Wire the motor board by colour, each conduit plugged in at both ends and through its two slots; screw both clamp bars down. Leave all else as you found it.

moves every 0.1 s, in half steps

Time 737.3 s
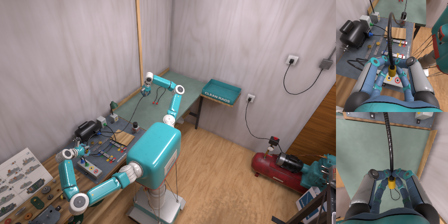C541 R456767622478597512475482595014t500489623i508500622m500517623r482500624e533747611 L369771465527559576580443516013t500510621i509500621m500483624r482500624e390763365

B500500500
hold
hold
hold
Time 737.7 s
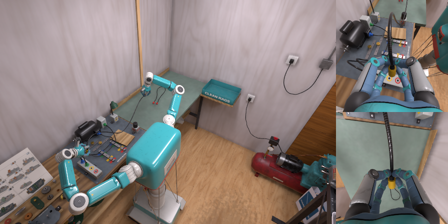C541 R456767622478597512475482595014t500489623i508500622m500517623r482500624e533747611 L369771465527559576580443516013t500510621i509500621m500483624r482500624e390763366

hold
R499498498 L501498497
hold
hold
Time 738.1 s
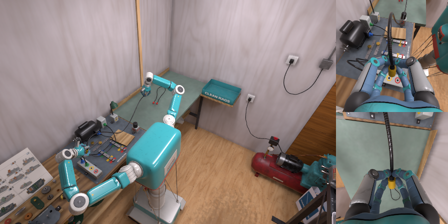C541 R456767621478597512475482595014t500489623i508500622m500517623r482500624e533747611 L369771464527559576580443516013t500510621i509500621m500483624r482500624e390763365

R515514498505504497500 L493528492514494497500
R529532495509506495500 L483560487527488491500
R536536491510508494500 L482570485531486489500
R536538494509508492500 L484570488532486491500
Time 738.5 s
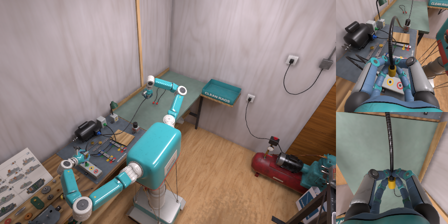C541 R462774620483597520479477595014t500489623i508500622m500517623r482500624e538748610 L365783462523542588576436511013t500510621i509500621m500483624r482500624e397763360

R533538497509508492500 L489572493532486491500
R534538495510508494500 L495574496531488489500
R533536493510508494500 L501572497521492493500e500546491
R529532495508508493500 L501566497512496498500
